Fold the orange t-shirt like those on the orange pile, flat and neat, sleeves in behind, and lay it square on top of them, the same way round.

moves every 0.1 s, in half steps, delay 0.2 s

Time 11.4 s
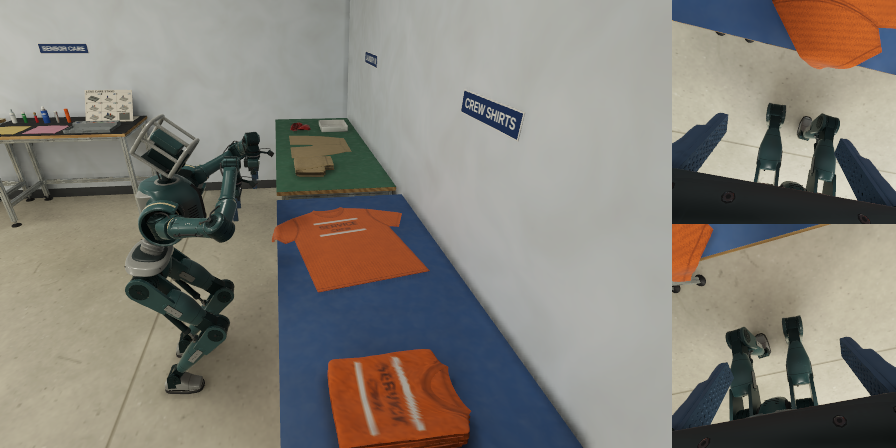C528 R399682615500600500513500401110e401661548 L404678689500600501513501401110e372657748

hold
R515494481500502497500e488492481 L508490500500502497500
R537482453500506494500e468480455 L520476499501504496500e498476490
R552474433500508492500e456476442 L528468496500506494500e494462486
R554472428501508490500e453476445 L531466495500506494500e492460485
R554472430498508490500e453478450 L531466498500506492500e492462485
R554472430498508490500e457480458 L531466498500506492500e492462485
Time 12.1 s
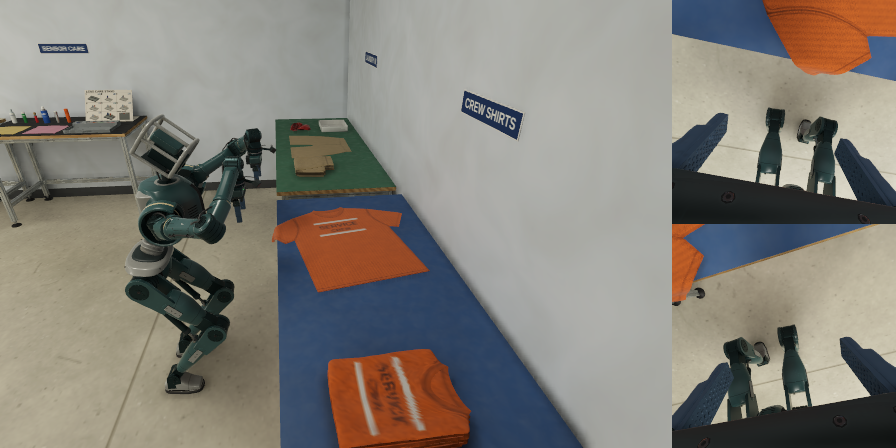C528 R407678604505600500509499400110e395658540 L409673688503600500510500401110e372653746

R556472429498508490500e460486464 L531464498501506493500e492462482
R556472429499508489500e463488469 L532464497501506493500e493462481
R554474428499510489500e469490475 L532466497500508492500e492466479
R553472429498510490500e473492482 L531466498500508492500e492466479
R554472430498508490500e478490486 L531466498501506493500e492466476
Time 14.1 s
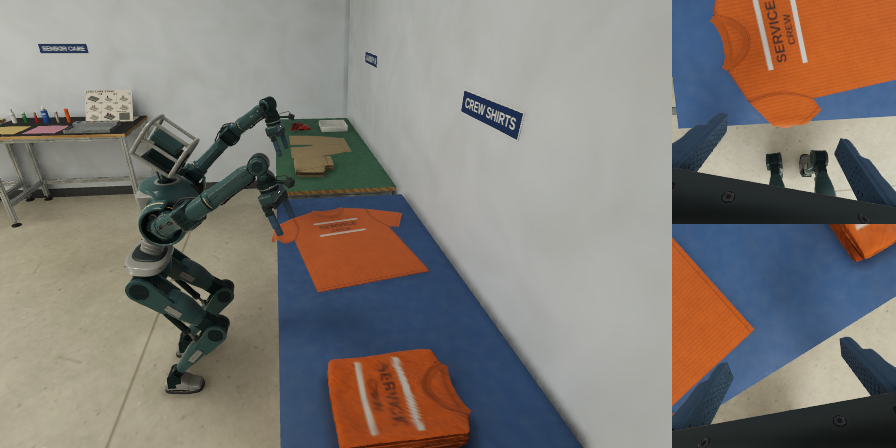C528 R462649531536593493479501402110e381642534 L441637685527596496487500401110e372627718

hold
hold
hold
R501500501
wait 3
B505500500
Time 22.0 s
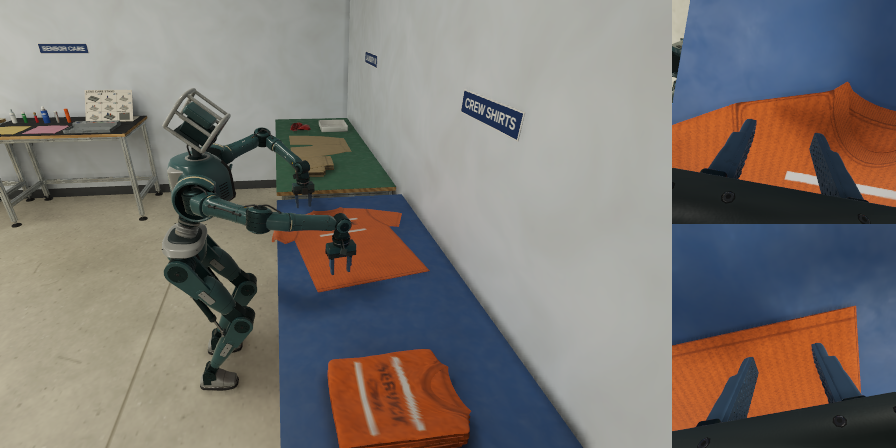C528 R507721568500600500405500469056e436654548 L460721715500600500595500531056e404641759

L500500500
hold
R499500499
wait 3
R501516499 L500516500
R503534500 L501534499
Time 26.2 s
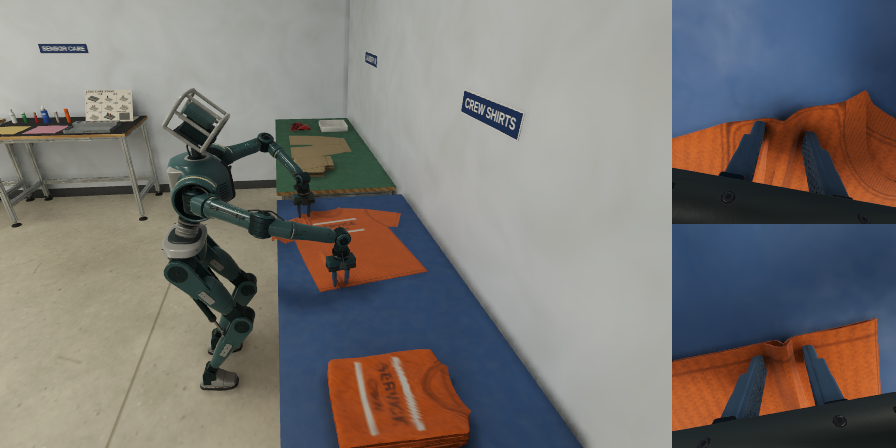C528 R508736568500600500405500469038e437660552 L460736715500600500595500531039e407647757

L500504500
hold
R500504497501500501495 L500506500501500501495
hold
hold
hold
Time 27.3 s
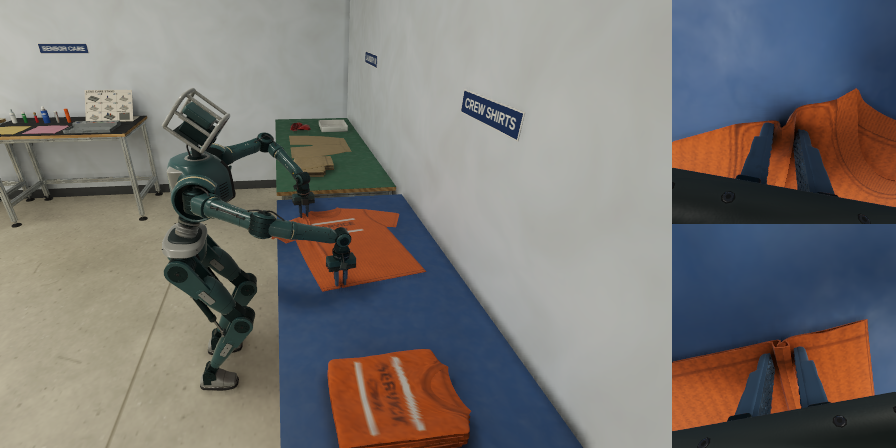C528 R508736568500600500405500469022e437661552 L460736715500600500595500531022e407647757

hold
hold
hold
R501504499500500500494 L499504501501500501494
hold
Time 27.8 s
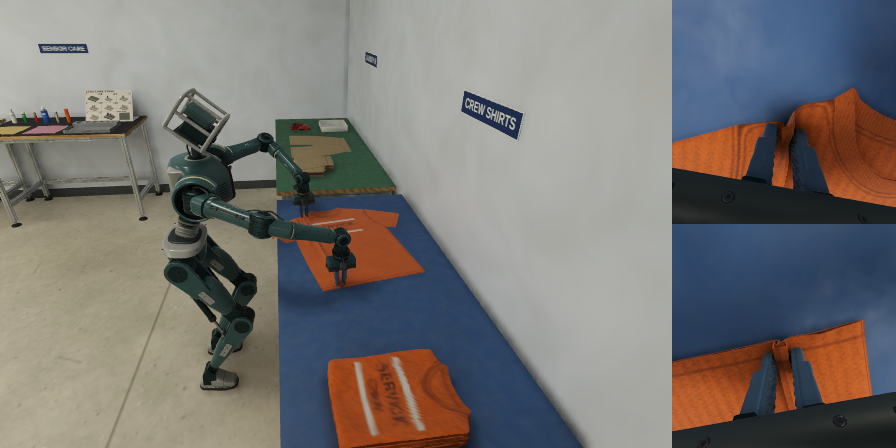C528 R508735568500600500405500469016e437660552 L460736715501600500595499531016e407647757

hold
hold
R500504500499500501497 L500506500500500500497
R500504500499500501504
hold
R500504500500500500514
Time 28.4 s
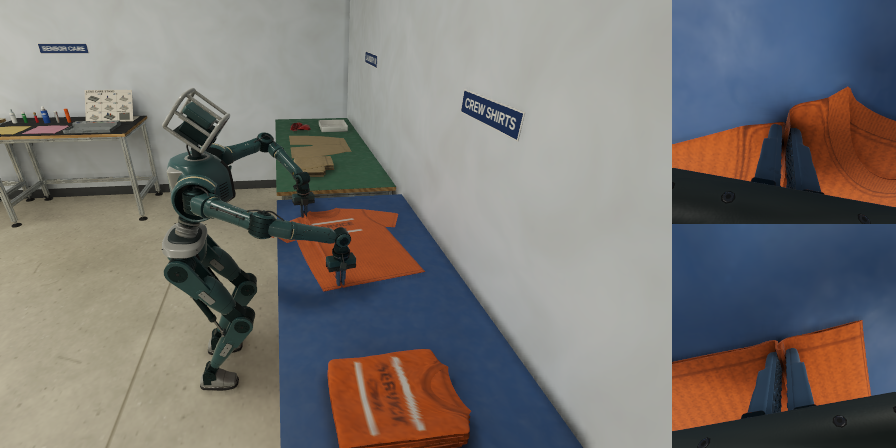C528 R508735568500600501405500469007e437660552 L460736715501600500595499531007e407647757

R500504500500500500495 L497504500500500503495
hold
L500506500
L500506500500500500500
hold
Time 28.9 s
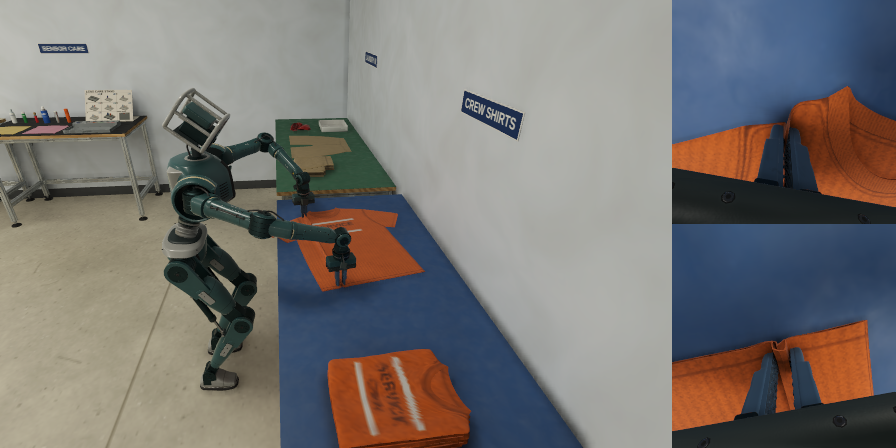C528 R508735568500600500405500469010e437660552 L460736715500600500595500530004e407647757

hold
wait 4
R501496499 L500496503
R501488499 L500486503
R500480500 L503480503
R500476500 L504476504
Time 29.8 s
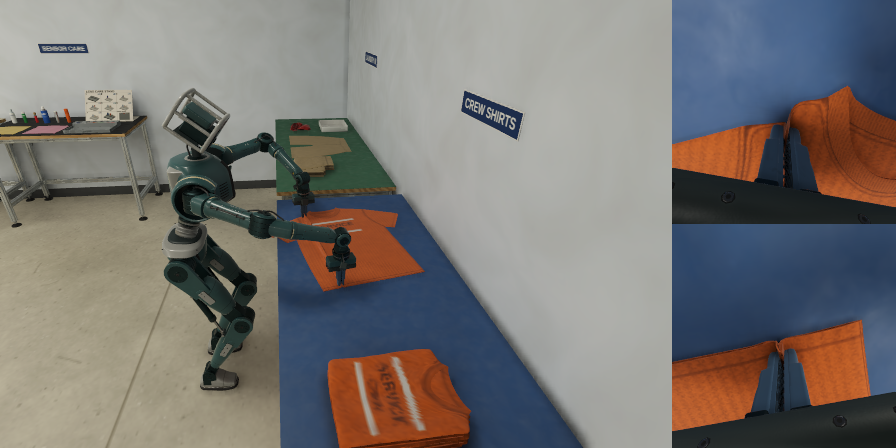C528 R508735568500600500405500469003e437660552 L460736715500600500595500530004e407647757

R504466504500502497500 L513464509
R506452508 L522452514501502499500
R508446509501502499500 L525446517501504496500
R509446511501504499500 L527446518
R509446511500504497500 L527446518501504499500
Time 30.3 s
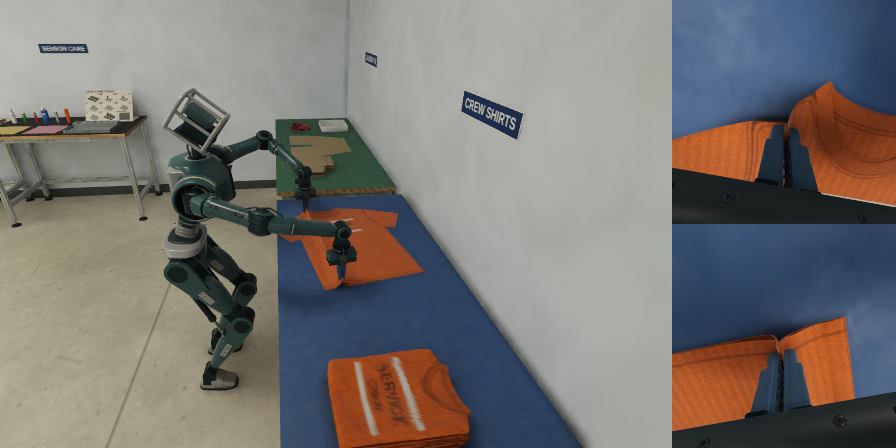C528 R508727569501600500405501470003e437656550 L463727717501600500595499530004e406644758

R509446511501504496500 L528446517503504497500
R511448512501504496500 L534448519503504494500
R512450516503506494500 L538450523503504494500
R514448520501506493500 L541450526501506493500e502478491
R514450518501506493500 L541450526501506493500
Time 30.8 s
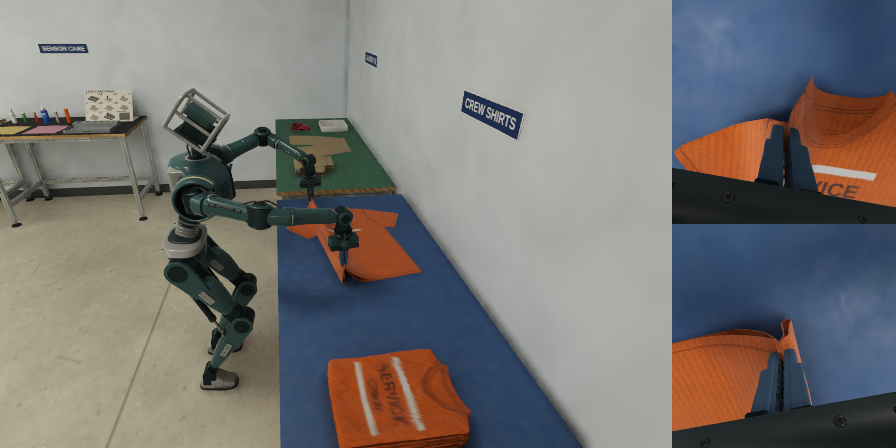C528 R511713572504600501404504474003e437650551 L470713722504600502596495526004e405639758

R515450519501504493500 L542450525501506493500
R514450518501504493500 L544450526504506493500
R514450518501506493500 L543450527504506493500
R515450519501506493500 L542450525501506493500
R514450520501506493500 L542450525501504493500
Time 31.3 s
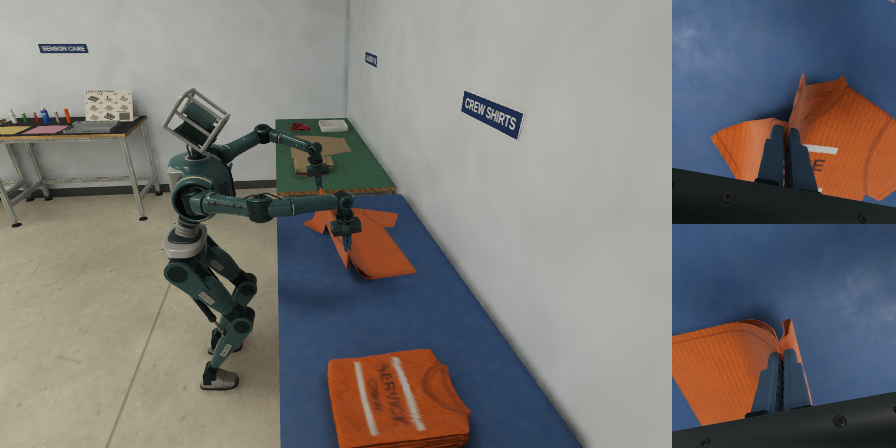C528 R514699577511599502403511478003e437644553 L482699728511599502597489521004e406635755

R514448520501506493500 L543450527504504493500
R514448518503506494500 L544448526502506491500
R514452518503506494500 L540450525502506491500
R511460515501504493500 L531460520503504494500
R508470509 L523468513
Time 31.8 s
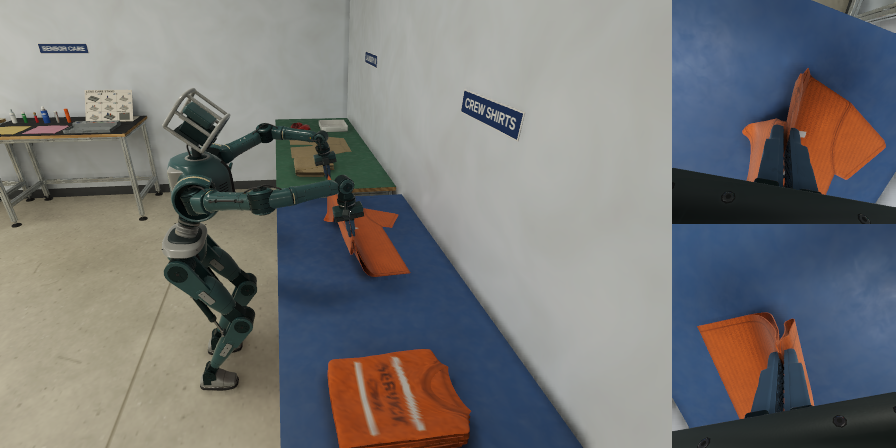C528 R518685582517599503403517484003e438639557 L493685735517599503597483516004e410632750

R506474505500502497500 L518474510501502499500
R505476507501502499500 L516478509500504497500
R502484504501502499500 L510486507
L504494501501500499500
hold
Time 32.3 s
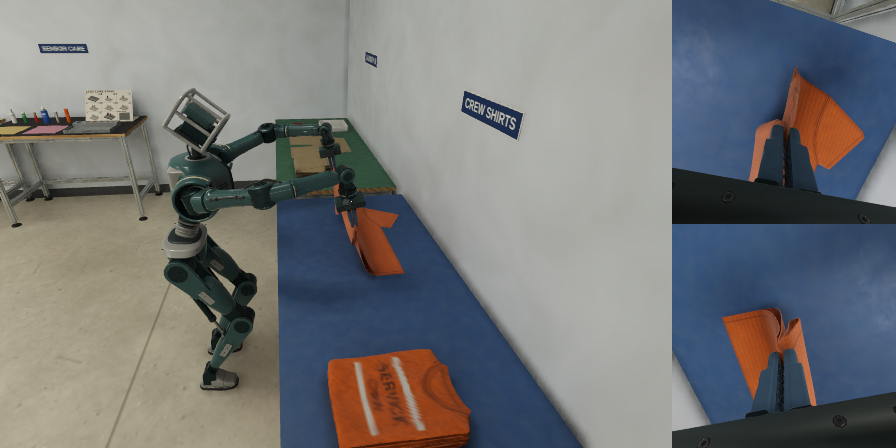C528 R520677584520598503403520486003e439635560 L499677738520598503597480514004e414631745

hold
L499500501
hold
hold
hold
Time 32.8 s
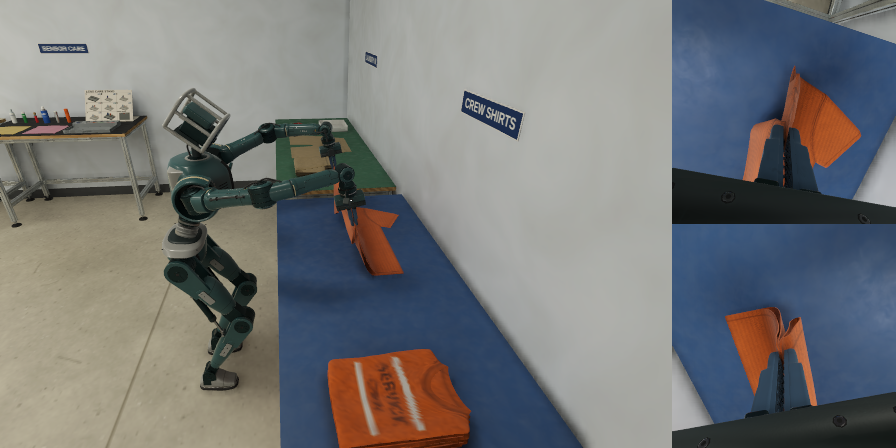C528 R520676585520598503403521487003e439635560 L500676739521598503597479513004e414631744

hold
hold
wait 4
Le500508503
Re499492501 Le503522505
Le503530508
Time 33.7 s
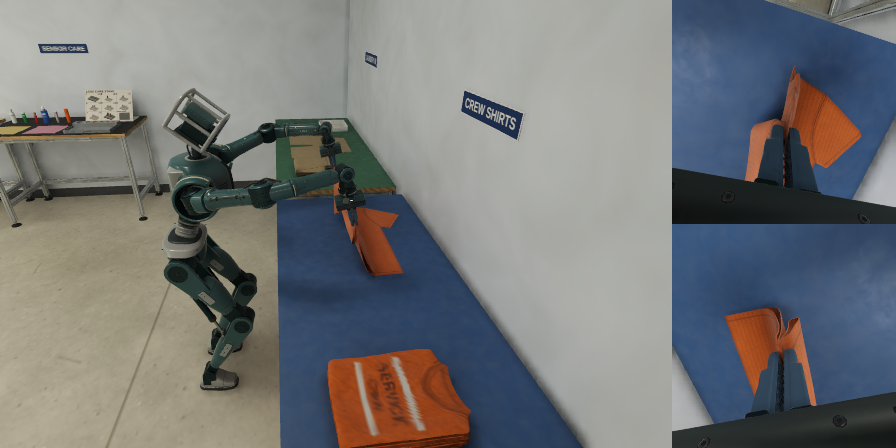C528 R520676585520598503403521487003e439635560 L500676739521598503597479513004e414631744

Le505530507
R500500500 Le507530504
Le510530501
Le508530500
Le510530498
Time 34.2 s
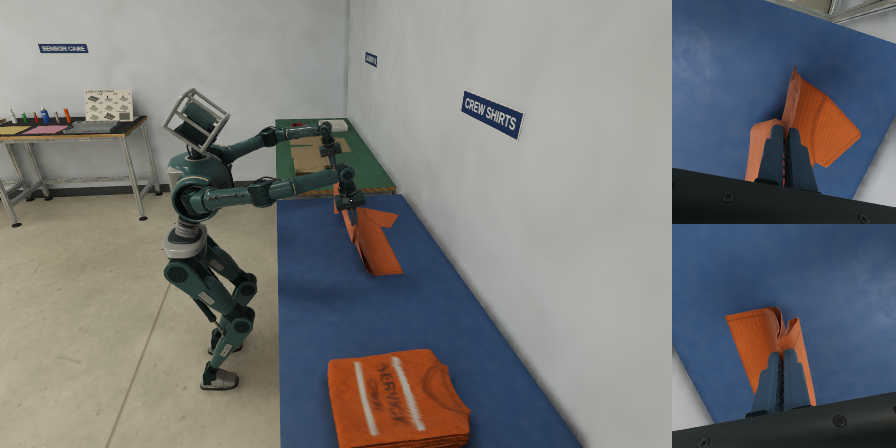C528 R520676585521598503403521487003e438634560 L500676739521598503597479513004e415638746

Le508530497
Le511530494
Le509530492
Le508530491
hold
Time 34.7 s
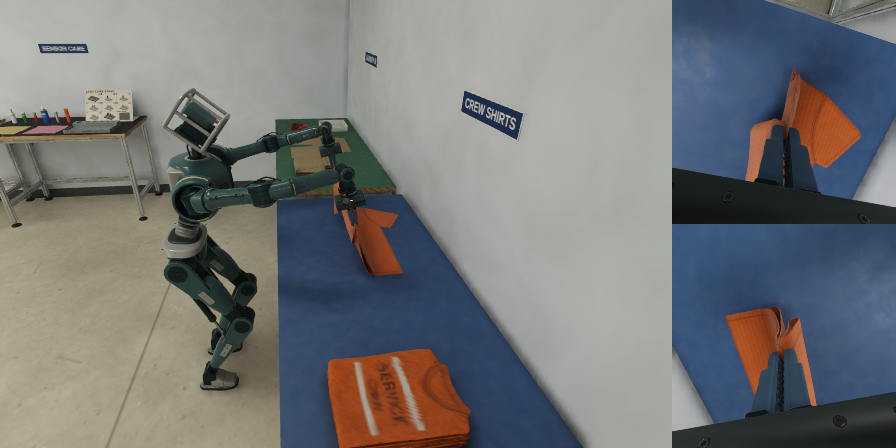C528 R520676585520598503403521487003e438634560 L500676739521598503597479513004e417646745

Re505522497
Re510532498
Re507532498
R500500500e507528501
R500500500499500499500e510530504
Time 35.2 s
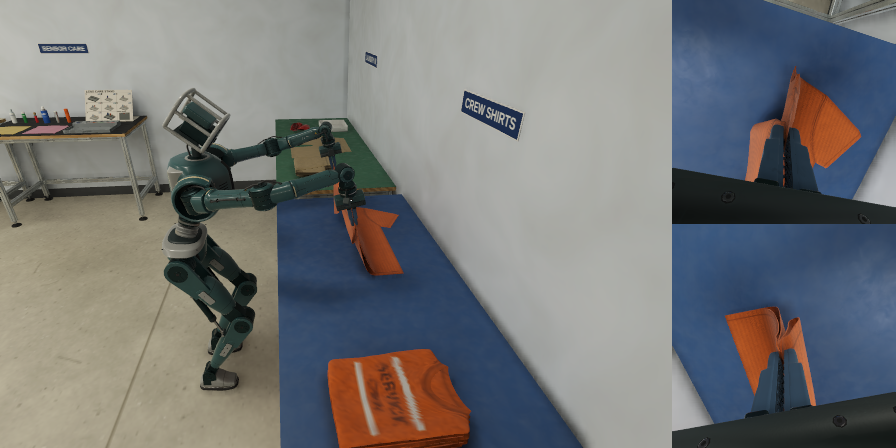C528 R520676585520598503403521487003e439638560 L500676739521598503597479513004e418650744

Re509528505
Re507528507
Re508530509
Re508530512
R501500501e506526514
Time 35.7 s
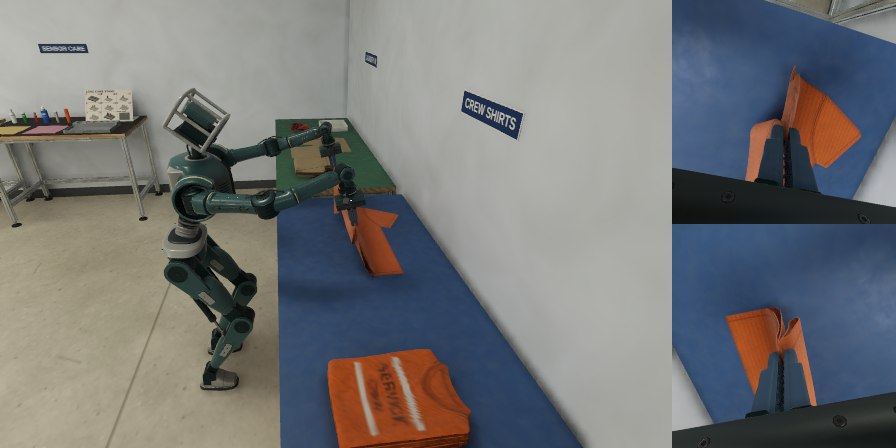C528 R520676585521598503403521487003e441646561 L500676739521598503597479513004e418650744

Re507528517
Re507526517
Re507524517
R496504499 L497504500
R487512499500500497500 L489512498500500497500
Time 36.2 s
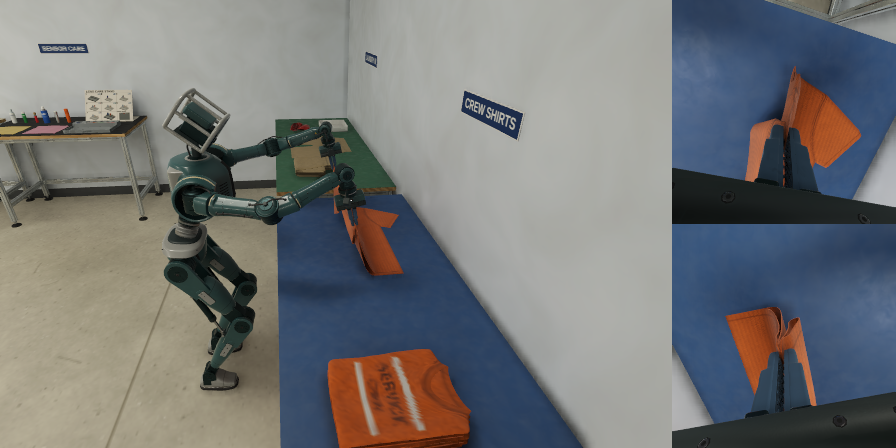C528 R520676585521598503403521487003e443653565 L500676739521598503597479513004e418650744

R481516497501500496500 L483516498501500496500
R480518495501500496500 L480518498501502496500
R479522497501500496500 L479522497500502494500
R473526497501500493500 L473526497501500493500e469536534
R470530497501500493500 L469530496501500493500e466538534
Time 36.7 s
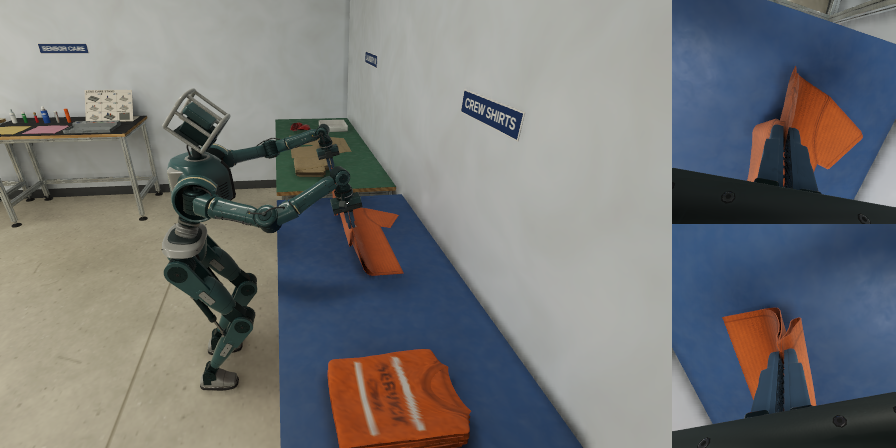C528 R518679584523597503404523487003e441660560 L498679738523597504596477513004e415654749

R470530495501500493500 L469530496501500493500
R470532495503500494500 L470530495501500493500
R470530495503500494500 L470530495501500493500
R470530497501500493500e473536470 L470530495501500493500
R470530497501500493500 L471530496500502494500
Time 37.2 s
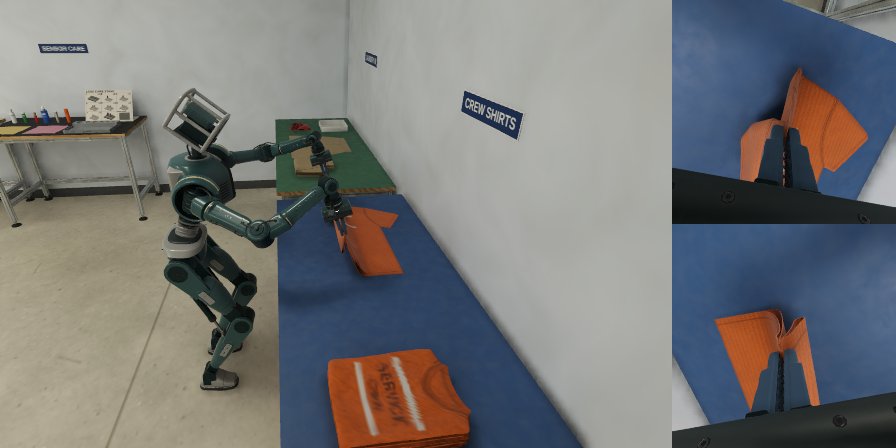C528 R510687583530595504405530487003e435670550 L489687737530595505594470513004e406663758

R471530496501500493500 L471530496500502494500
R470530495501500493500 L470530497501500493500
R470530495501500493500 L469530496501500493500
R470530495501500493500 L469530496501500493500
R470530495501500493500 L471530496501500493500
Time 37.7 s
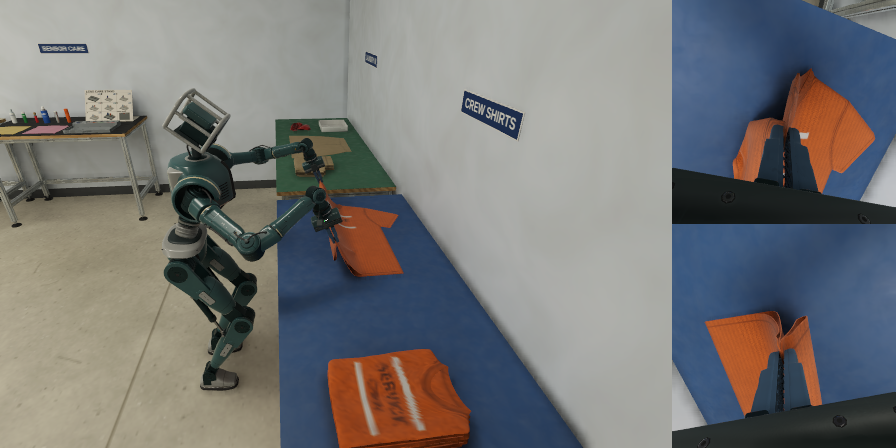C528 R502695582536593504408536487003e427678542 L481695736536593505592464512004e397668764

R469530496501500493500 L471530496501500493500
R470530497503500494500 L469530496501500493500
R471530496503500494500 L469530496501500493500
R470530495501500493500 L471530496501500493500
R470530495501500493500 L471530496501500493500
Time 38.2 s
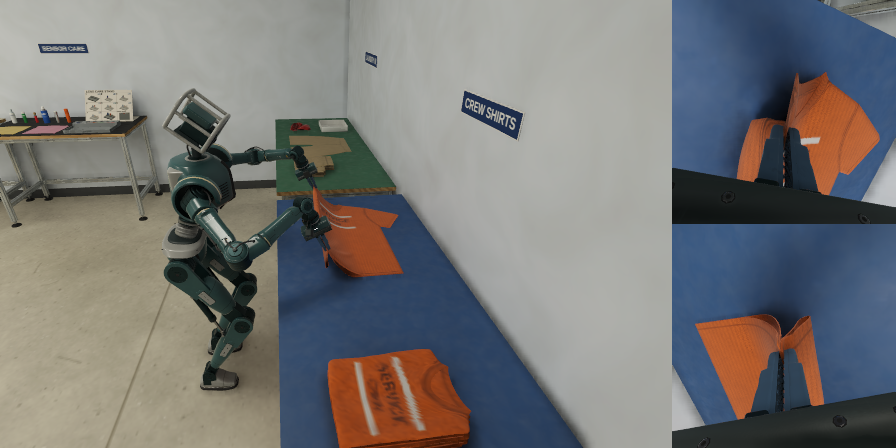C528 R493703581542591505410542488003e417682534 L473704735542591506590458512004e387671769

R471530496502500491500 L469530496501500493500
R471528496502500491500 L470528497502502491500
R471528496501500490500 L471528496501502490500
R471528496501500490500 L471528496501500490500
R471528496501500490500 L471528496502500491500
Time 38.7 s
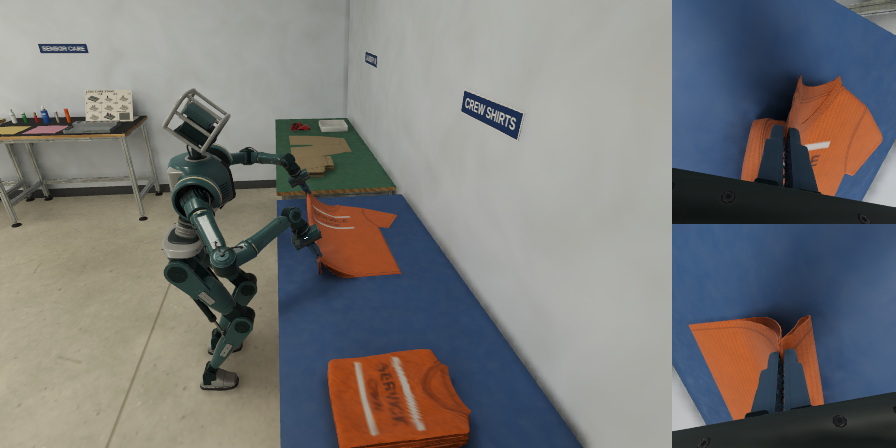C528 R486711580548587507414549488003e407683526 L465711734548587507586451511004e377673773

R473528494502500491500 L471528496502500491500
R473528494502500491500 L471528496501500490500
R471528496501500490500 L471528496501500490500
R471528496501500490500 L471528496501500490500
R471528496502500491500e465492485 L473528497502500491500
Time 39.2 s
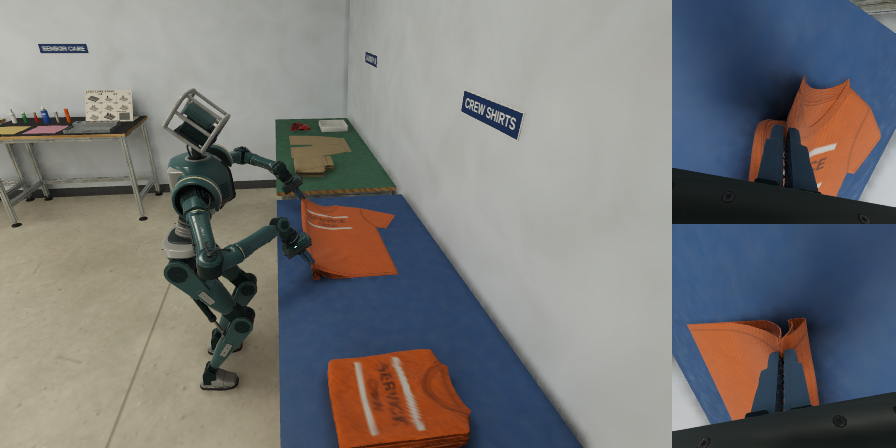C528 R478719579556583508418556489003e397681520 L458719733556582508582443511004e368672776

R471524496502500491500e467496489 L473524497501500493500
R474520496500500492500e474488487 L476520497501500493500
R477518496501500493500e480482490 L476518497502500491500
R479518497501500493500 L477518496502500491500
R476518497501500493500 L477518496500500492500
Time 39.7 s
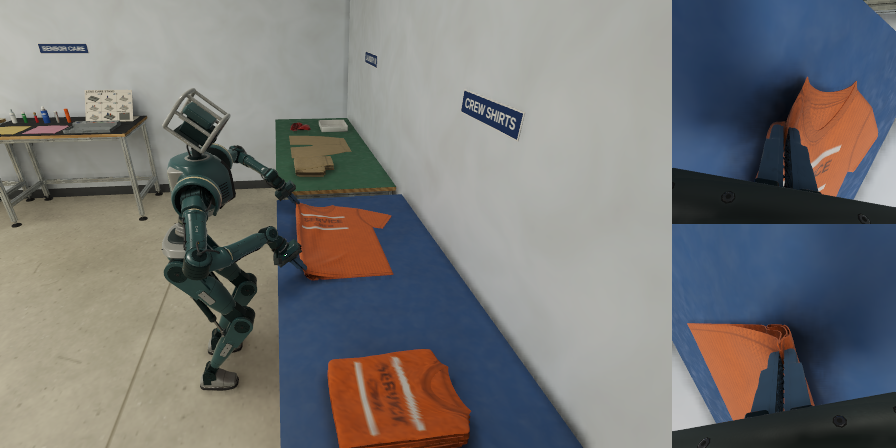C528 R471726578563577508423563490003e388678516 L451726732562578509577437510004e361670777

R476518497501500493500 L477518498501500493500
R479514497501500493500 L480516495501502493500e477506501
R481510497501500493500 L483510495500502494500e476520494
R486508501 L491506484500504494500e471548487
R489506503501498496500e480516501 L498502472500506494500e465580476
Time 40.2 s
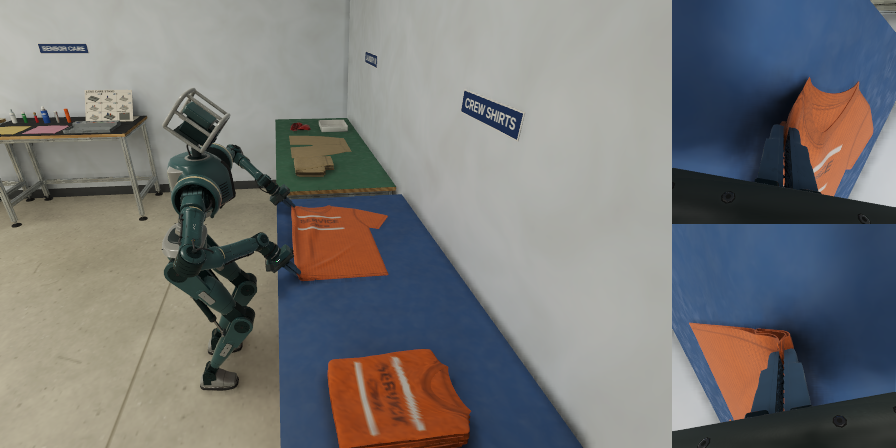C528 R465730577568573509427568490003e384673514 L445731731568573509572432509004e356670777

R490504502e468534503 L494504486500502494500e445596462
R490504493500502497500e466532505 L484506518503494497500e433580458
Re479518503 L486504525503494500500e452542473
L494502513e482514490
hold
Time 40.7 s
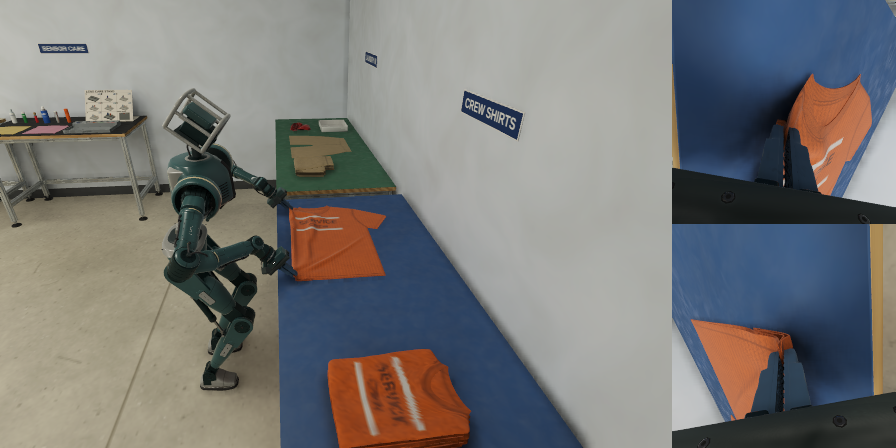C528 R462732577570571510430571491003e378677514 L442732729571570508570429509004e343688771

R500500500
hold
hold
R513488501499500507500 L513488501499500507500
R523476502498500514500 L524476503499498513500
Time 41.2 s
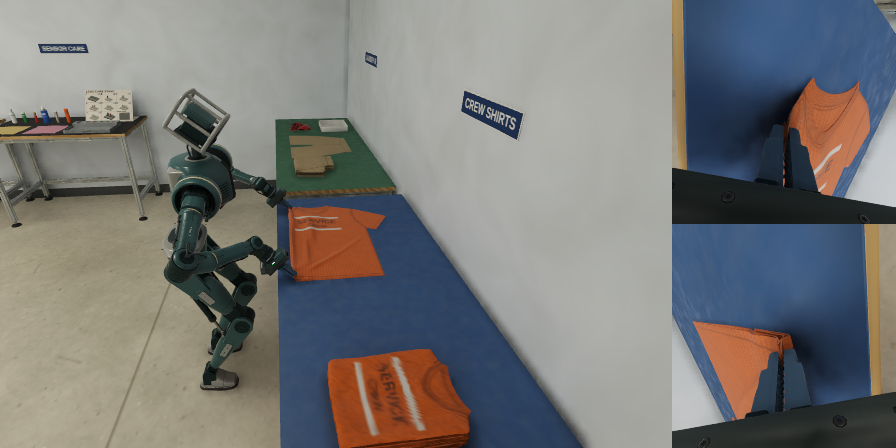C528 R462732577570570509430571491003e377678514 L441732731570571509570429509004e341690769

R530470503497500516500 L530470505499498516500
R530470505498500514500 L530468505497500516500
R540462506498500514500 L539462508497500516500
R550456507498500517500 L549456509497500516500
R556452507498500517500 L554452508498500517500
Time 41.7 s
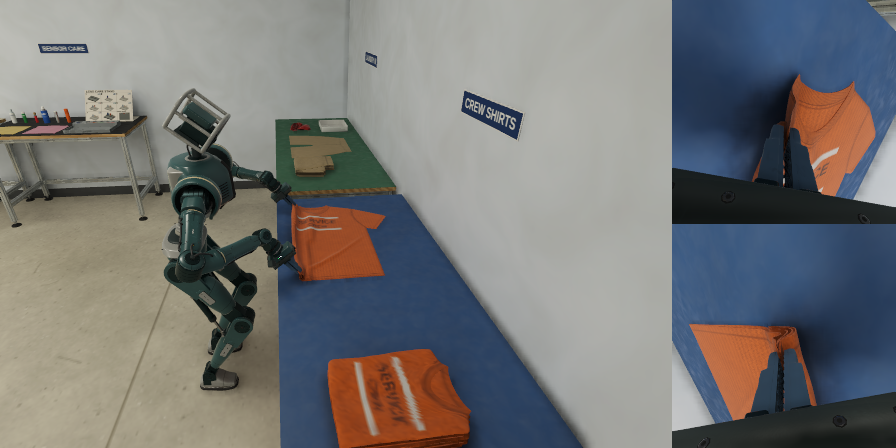C528 R467726578562578508423563490003e384681516 L447726732562578509577437510004e351691770

R554452508497500516500 L554452508498500517500
R554452508497500516500 L554452508498500514500
R554450508498500514500 L554450508498498514500
R554450508498500514500 L554450508499498516500
R554452508497500516500 L554452508499500516500
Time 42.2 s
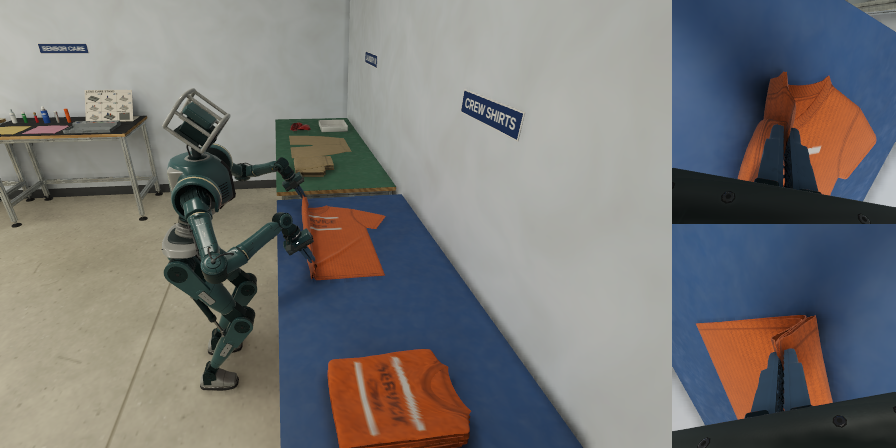C528 R481714580549587506414550488003e402689526 L461714734550587507586450511004e373694766

R554452508498500514500 L554452508498500514500
R553452507498500511500 L553452507498500511500e568462478
R551452506498500509500 L551452508498500509500e560450484
R553452507498502509500 L551454508498500509500e556450483
R553454507499502510500 L551454508499500510500e557440481
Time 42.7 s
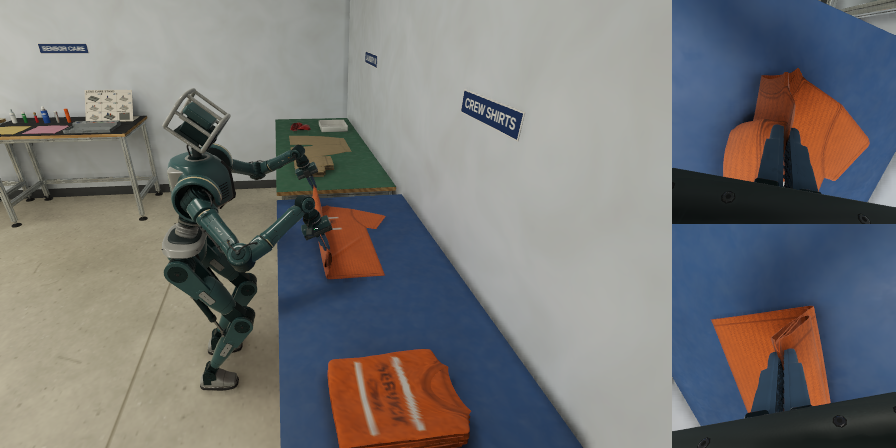C528 R495701582537593505408538487003e421685539 L475701735537593505592462512004e394687759

R553454507499500510500e549444541 L554452508499498510500e555440474
R553452507498500509500e543438542 L553450510499498507500
R554450506498500509500 L551454508498500509500
R554452506498500509500 L553454510499500510500
R551456506498500509500 L551454508500500508500
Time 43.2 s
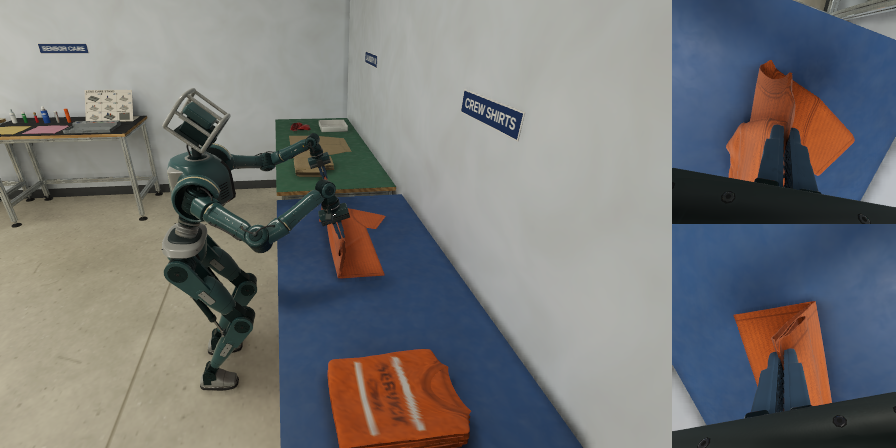C528 R509688583529596504405529487003e435672551 L489688737529596504595471513004e409672752

R541466505 L540464506500500506500
R529476504499500501500 L530476505
R526484501499500501500 L524484506501500501500
R524486503 L523486504
R514490502 L514492502
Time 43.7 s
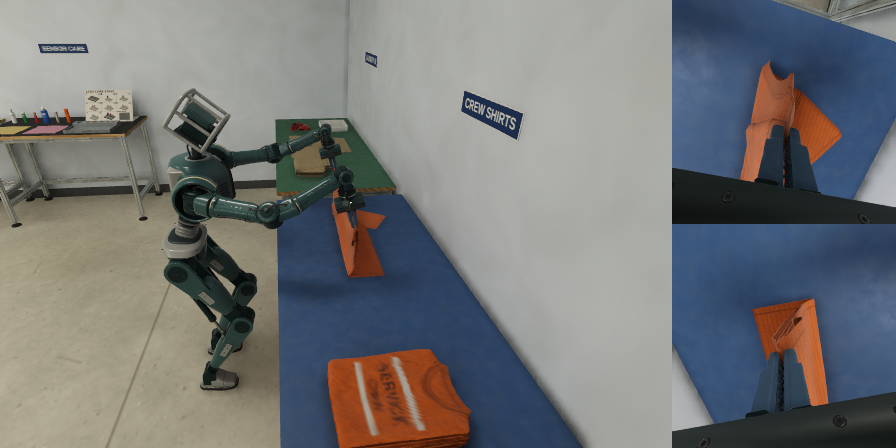C528 R521678585522597503403522487003e443656566 L501678739522598503597478513004e421657740

L504496501500498500500
hold
R500502500500500503500
L500500500
R500500500
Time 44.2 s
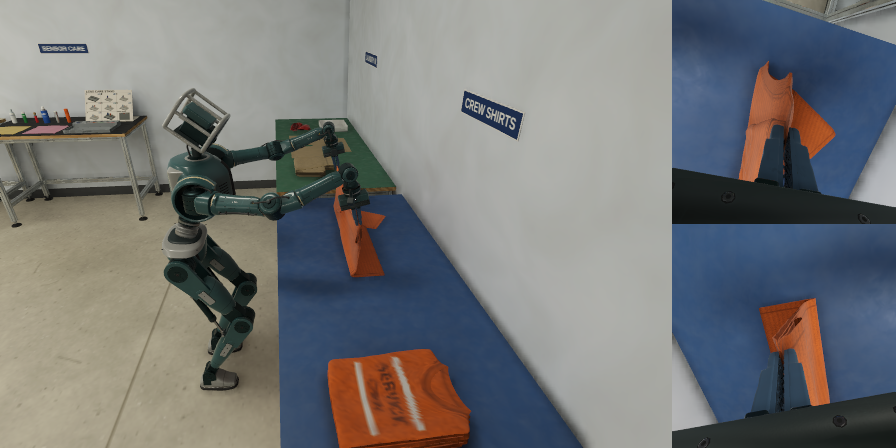C528 R524676586522598503403522487003e444652571 L504676739522598503597478513004e423652736

hold
hold
hold
hold
hold
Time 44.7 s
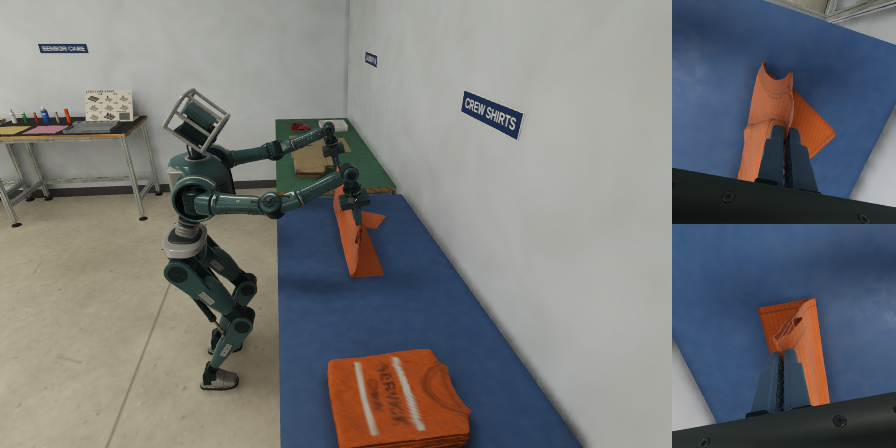C528 R524676586521598503403521486003e445651572 L504676739522598503597478513004e423652736

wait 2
R496510499 L494510500500500503500
R489520498499500501500 L489520498
R487526496 L487526499500500503500
R483526498499500504500 L484526499499500504500
R469524496500500508500 L470526495498500509500
R454522494499500513500 L456522493498500511500
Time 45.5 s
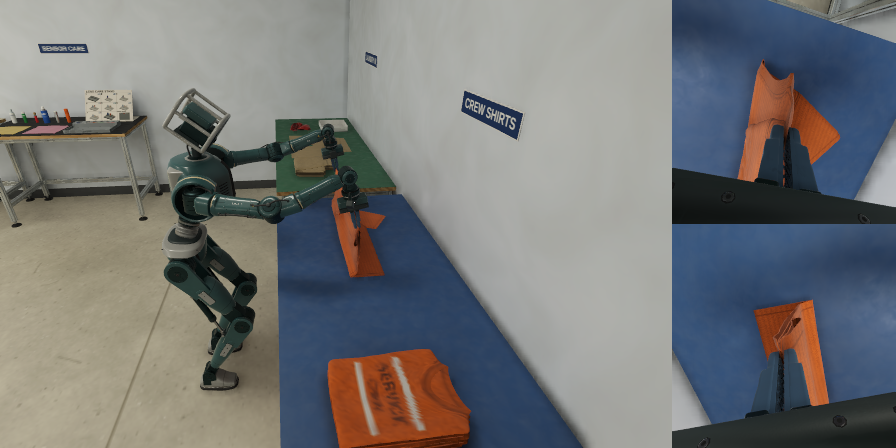C528 R523680585520598502403520486003e444655569 L502680739520598503597480513004e422655738

R451514491499500513500 L452514494498500511500
R454508494498500511500e488512468 L454508494498500511500e479510527
R457506494499500510500e488502465 L454506494498500511500e478500531
R457506494499500510500e485500465 L454506494498500511500e479500529
R456508493499500510500e485500465 L457508494499500510500e477500528
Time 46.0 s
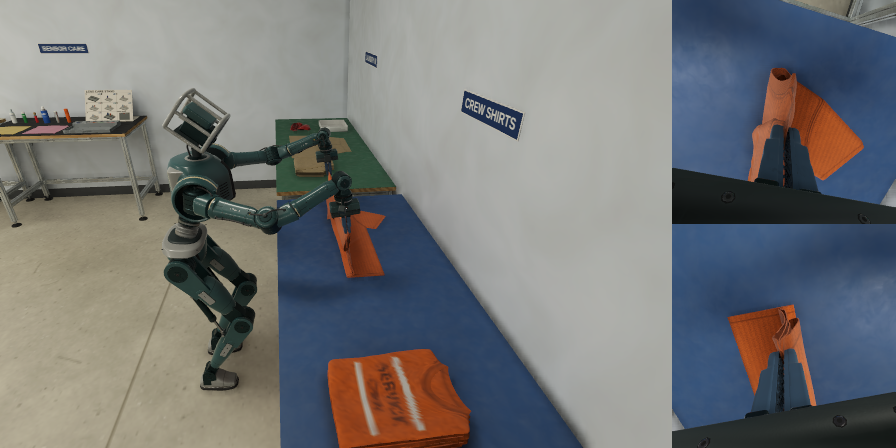C528 R512684584512599501402512486003e441661561 L492684738512599502598488514004e417661745

R457510494498500511500e484498467 L457512494499500510500e479498527
R457512494498500511500e485496468 L457512494498500511500e477494525
R457514494499500510500e484496467 L457514494496500510500e477496525
R463524494e480502463 L461524495497500506500e473502527
R467540495e477506463 L467540495e470506530
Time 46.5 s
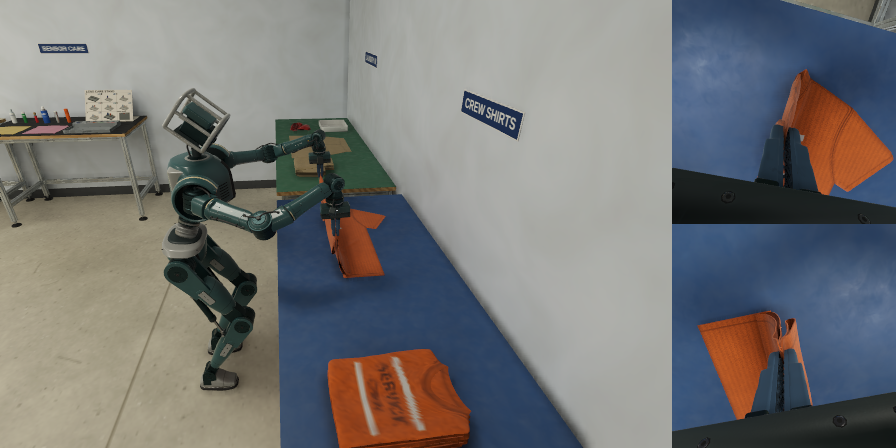C528 R501687582503600500401503486003e437661552 L481687736503600501599497513004e411661753

R471548496e475508465 L471548496e469506529
R471548496e477506469 L471548496e472508526
R473548497501500501500e479510473 L473548497e473512521
R474550496 L476550497
R477550496 L477550496
